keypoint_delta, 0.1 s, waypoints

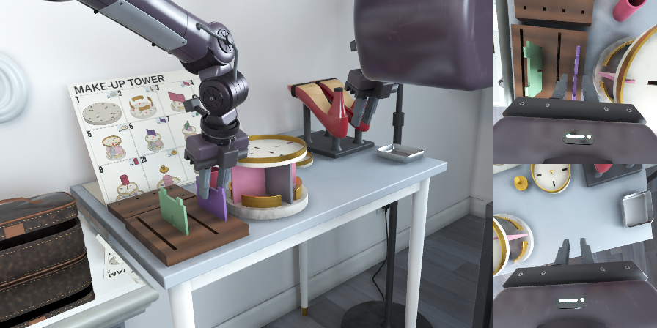R 252 238 987, -15 94 31, 90 0 44, 21. L -84 314 794, -19 95 25, 81 0 59, 28. Base. Camera 389, -2 32 95, 100 6 0

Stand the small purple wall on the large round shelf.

R500500499 L500504500501501499501501500 B500500500
